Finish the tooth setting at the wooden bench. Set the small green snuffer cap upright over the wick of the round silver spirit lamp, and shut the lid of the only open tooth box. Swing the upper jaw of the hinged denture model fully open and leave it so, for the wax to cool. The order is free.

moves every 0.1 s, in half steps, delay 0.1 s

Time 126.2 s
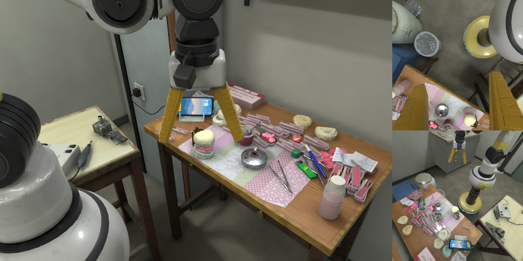C535 R498583360499600500400499503111e401474341

hold
R500504500
R500518500e500518500
R500534500e498536499
R500548500e500546500
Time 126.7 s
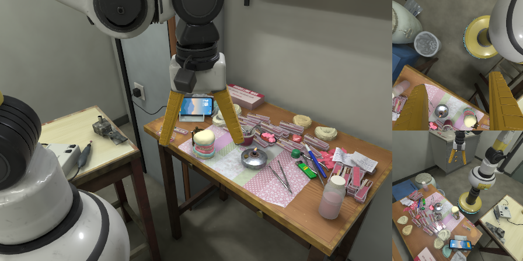C535 R498585360499600500400499503111e401475341

R500556500e506544501
R500552500e504544500
R500542500e500544500
R500540500e498542499
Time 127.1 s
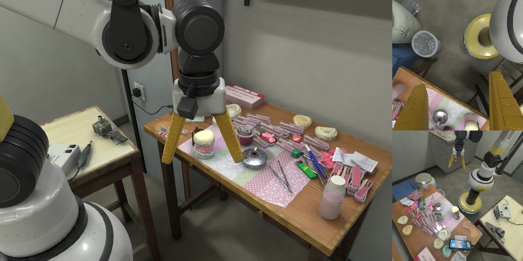C535 R498596360499600500400499503111e402484341

R500540500e500542500
R500538500e498542499
R500528500e492544498
R500514500
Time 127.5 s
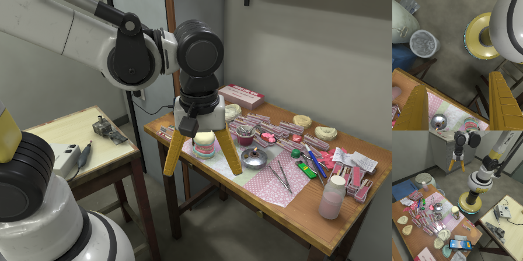C535 R498604360499600500400499503111e402493341

hold
hold
hold
hold
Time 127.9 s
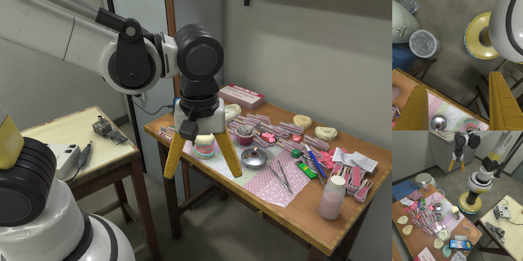C535 R498605360499600500400499503111e401496341

R530514532500498500490
R564526563500496500480
R582534580500496500500
R577532577500496500470
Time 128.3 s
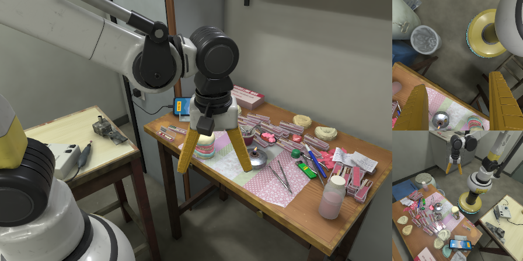C535 R507609369499600500400499501111e410495343

R575532576501494498500
R582534580503494499474
R580534579503496499500
R577532580503496499489
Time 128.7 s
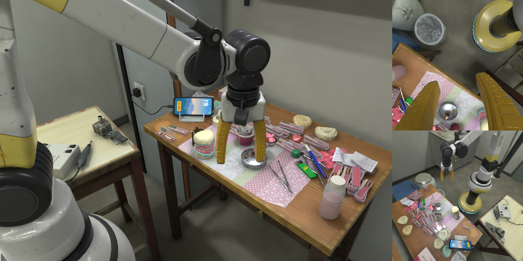C535 R522616385499600500400499498072e433497350

R577532580501496498500
R577530577501496498490
R577532577501494498500
R579534576503494499488
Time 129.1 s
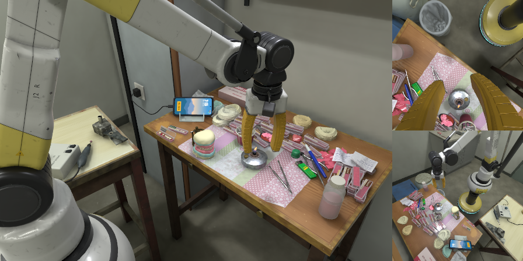C535 R538622401499600499400499495052e452504361

R578536578503496499500
R576536575501496498494
R574538574501494498500
R571540570
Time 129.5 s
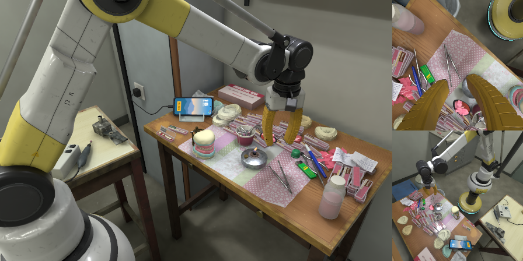C535 R554630417499600499400499491037e467516371

R567542565502496496500
R562542563502496496500
R561542560501494498500
R558542556
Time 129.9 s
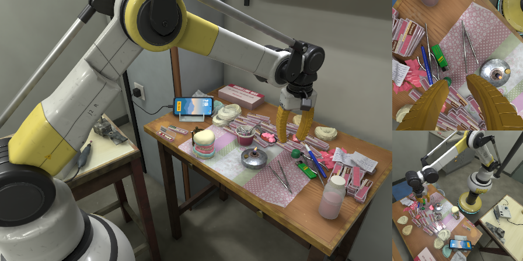C535 R568639431499600499401499488037e479531380

R538528536
R513510514
hold
R500498500
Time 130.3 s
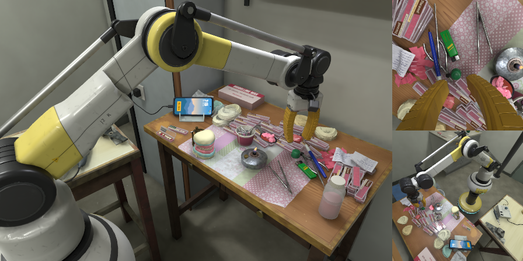C535 R574644437499600499401499486037e485542385

hold
hold
R504536500
R506568501
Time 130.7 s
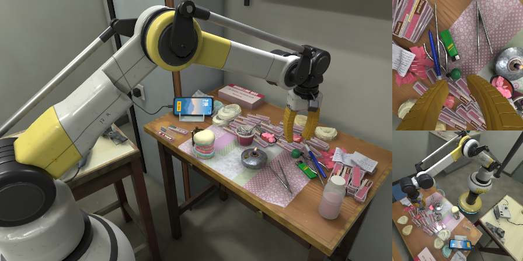C535 R574644437500600500401500486037e485542385

R506568501
R503542499
R501528498
R500526500
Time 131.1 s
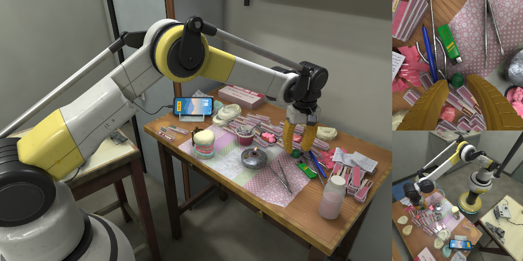C535 R575656437500600500401500486037e488549387

R500516500
hold
hold
R500500500500498500482
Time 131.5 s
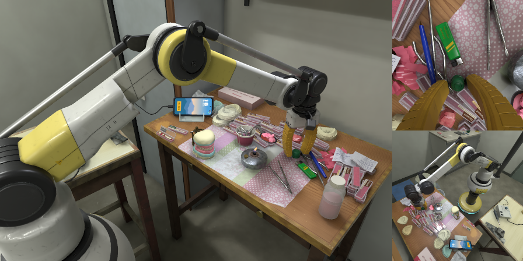C535 R575659437500600500401500486036e489550387

hold
hold
hold
hold
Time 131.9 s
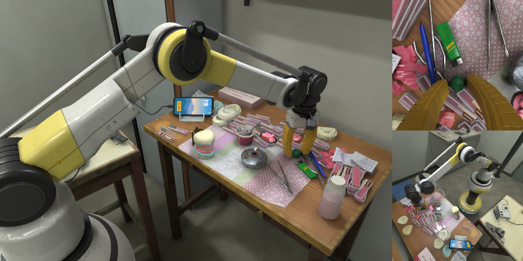C535 R575659437500600500401500486031e489550387

hold
hold
hold
R500476500
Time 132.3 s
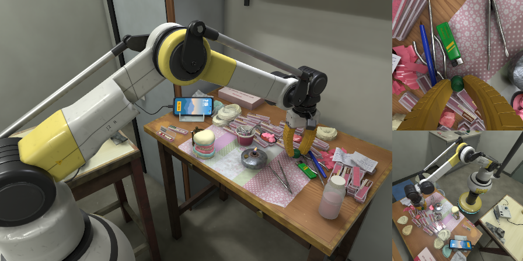C535 R575659437500600500401500486022e489550387

R497450501
R485420499
R471408496500502500500
R454422493500512500500
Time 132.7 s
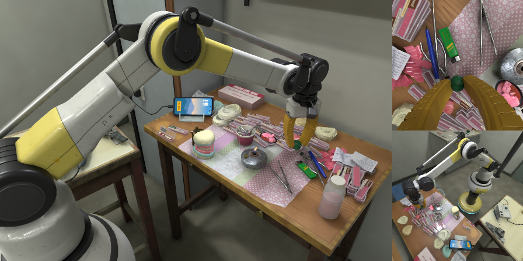C535 R573647437500600500401500486022e486545386

R441448491500524500500
R430474490500532500500
R424492489502536501500
R420502489502538501500
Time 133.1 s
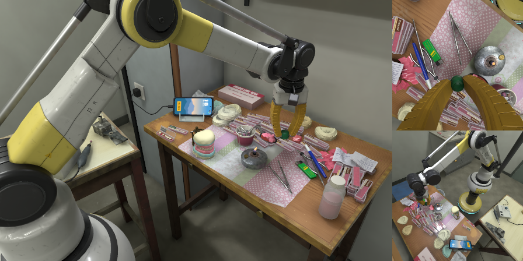C535 R560637435501600500400501503022e477530382

R422504490499538502500
R418504488499540502500
R423504491499536502500
R449504493499524502500
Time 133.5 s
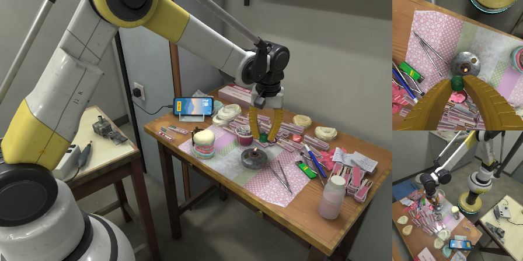C535 R544638433501600500405501531022e468520380

hold
hold
hold
R500528500
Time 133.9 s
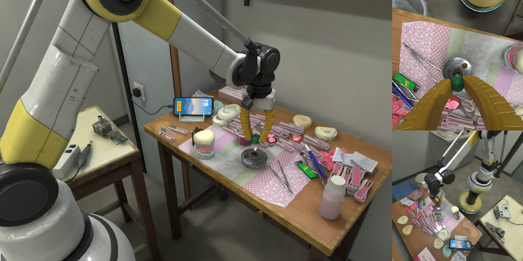C535 R540638432500600500407500537022e465518379

R501556498
R501556498
R501534498
R500524500
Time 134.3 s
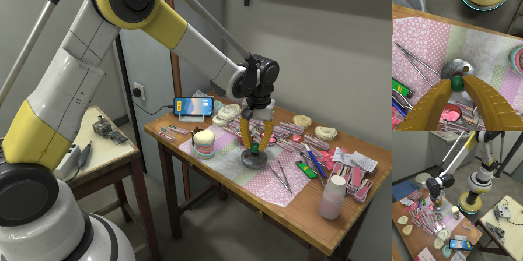C535 R540647432500600500407500537022e468521382

R502522501500500500512
R500514500
hold
hold
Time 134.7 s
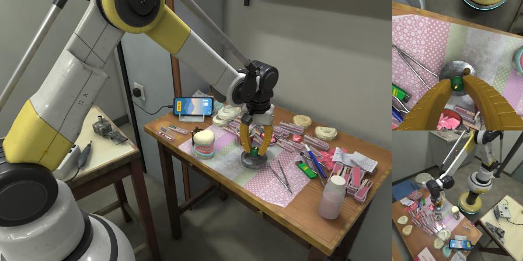C535 R540650432500600500407500537022e470523383

hold
hold
hold
hold
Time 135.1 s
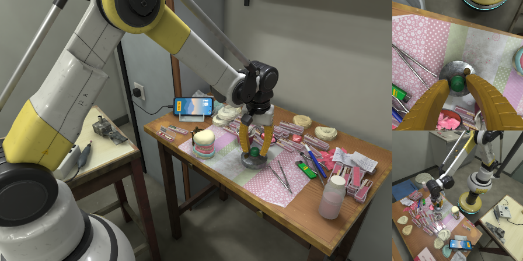C535 R540651432500600500407500537034e470524383

R500470500
R497438501
R488412505
R477408513500496500500
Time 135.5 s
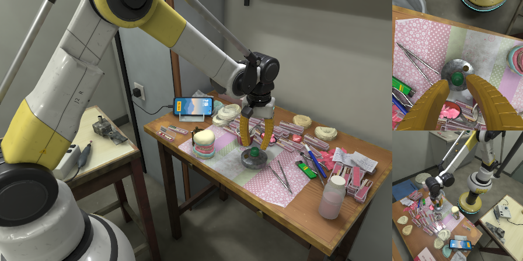C535 R539642432500600500407500537034e468521381

R465430520500482500500
R450460525501468498500
R439486533501462498500
R429496539500460500500
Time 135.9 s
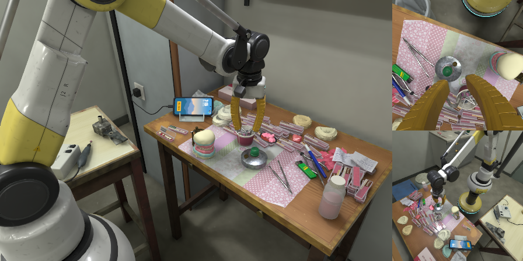C535 R531630437501600500403501523034e458513378

R427500538500460500500
R426502540500460500503
R426502540500460500500
R426502540500460500500
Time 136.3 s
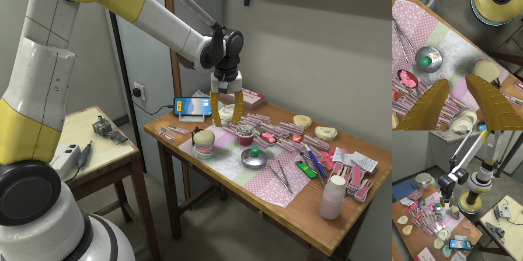C535 R516630445502600500400502495034e451510379

R425502539502460501500
R425502539502460501500
R429502539500462500500
R426502540501460498500
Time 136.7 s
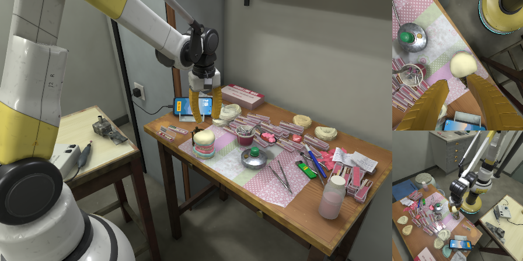C535 R501630453502600501406502466038e445508381

R427502538503462499500
R427502538502462501500
R429508539500460500500
R430516537500462500500
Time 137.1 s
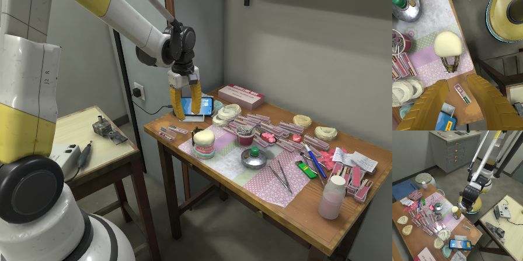C535 R485631461503600502419503441038e439507383

R434532535500472500500
R437546532499484502500
R442564532501492503500
R451570528
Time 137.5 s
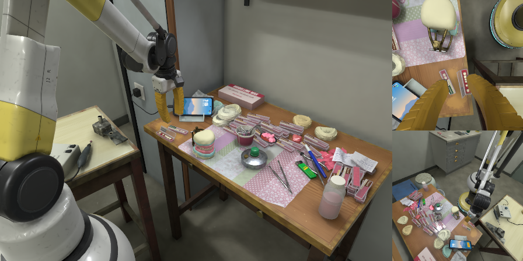C535 R472638468503600502431503428038e436509389

R471546516
hold
R499500497500500500500
hold
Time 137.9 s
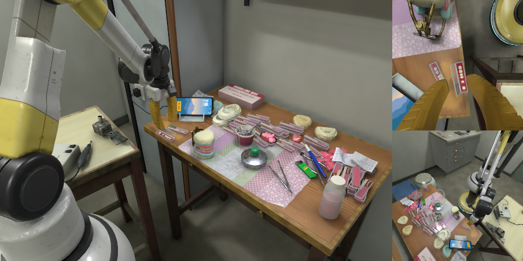C535 R466646471502600503431504427038e436514396

hold
R504528497
R506554494
R506556497
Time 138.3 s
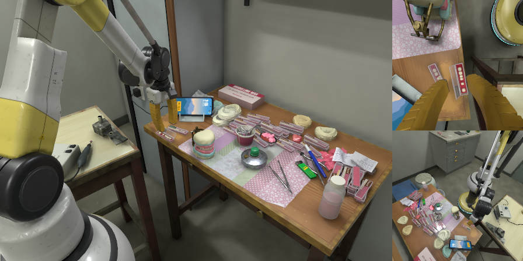C535 R467650470503600503431504427038e436515397

R502540496
R501530498
R500528500500500500497
R500518500504500497500
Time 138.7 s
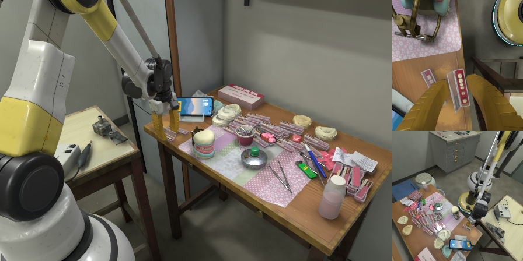C535 R467659470503600503431504427038e439520402

R500502500509500491491
R499494497514500487500
R496494495517500484493
R494496494519500481500
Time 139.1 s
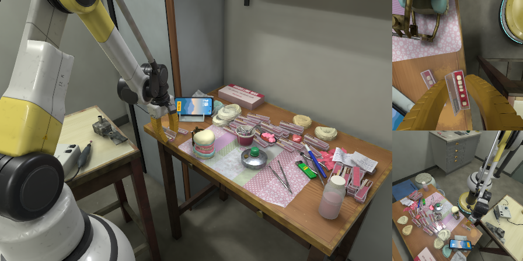C535 R467660470509599510432513428026e438519402

R494496494519500481494
R494498494518500483500
R496498495517500484494
R496498495517500484500
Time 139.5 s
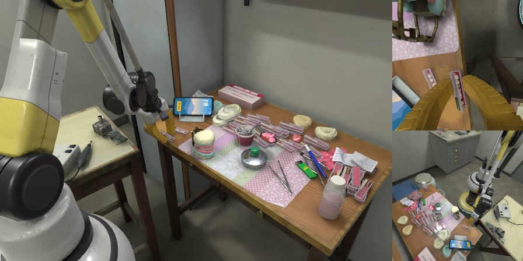C535 R466659468521595523435531431016e435517400

R496500495515500485500
hold
R498500499500500500503
R498494499490500510500
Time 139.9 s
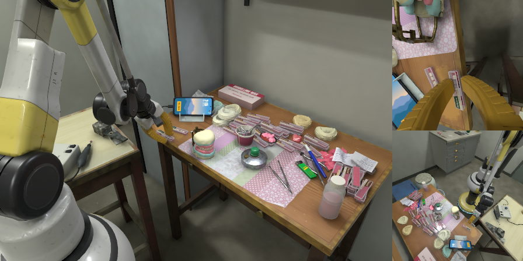C535 R465659468529591531438542434014e433517401

R497488496479500518500
R494486494474500523500
R488488493475500525500
R487490495475500525500
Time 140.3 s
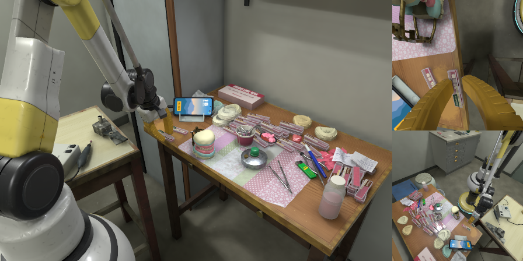C535 R464657467517597517433524429018e434515398

R488494496476500524500
R489502499476500524500
R491510500476500524500
R496514500484500514500
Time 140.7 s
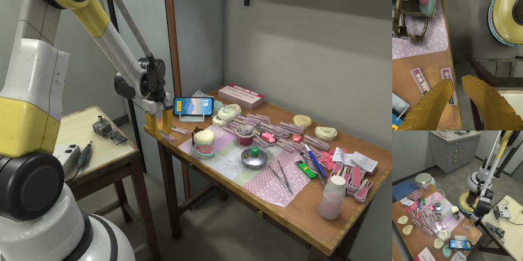C535 R462656466500600500431500427018e436517400

R500516500
R499518497
R500520500
R500516500
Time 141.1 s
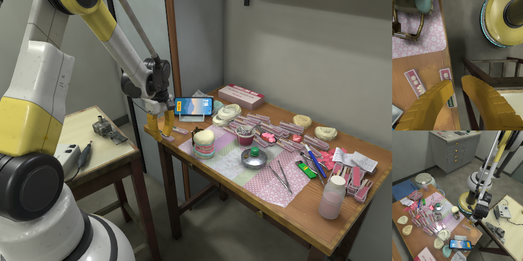C535 R461658466496600495432493427016e438520403

hold
R499512497499500502500
hold
R498510499
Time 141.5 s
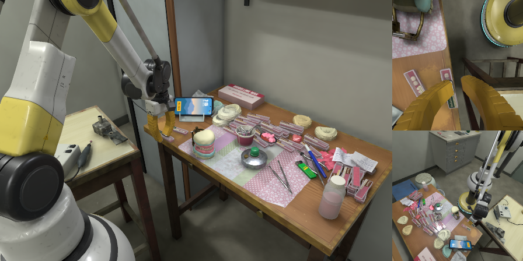C535 R462659466495600495432493427015e439521404

hold
hold
R498516499
R498520499
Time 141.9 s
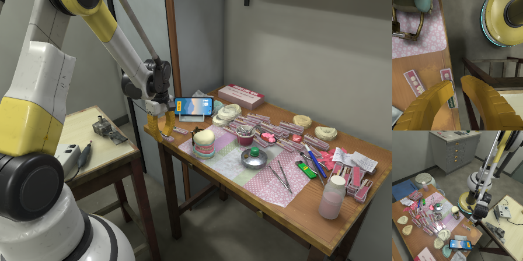C535 R462659466495600495432493427015e439521404

hold
hold
hold
R498500499
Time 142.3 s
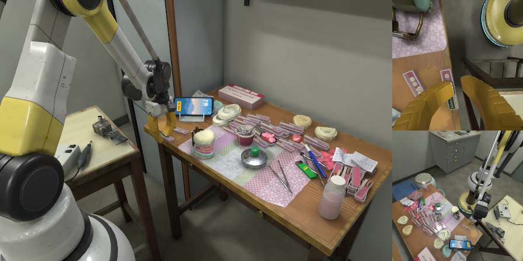C535 R462660466496600496432494427014e439521404

R498488499
R499484497500500500500
R498486499504500497500
R497492496506500494500
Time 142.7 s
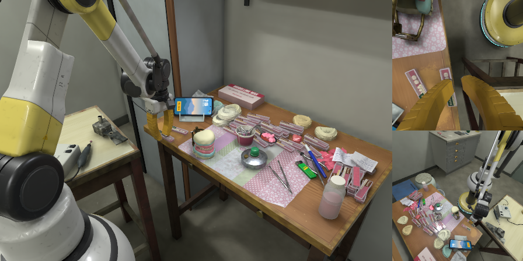C535 R461657466496600496432494427018e438519402

R492498494509500491500
R494510494
R499518497
R502520501
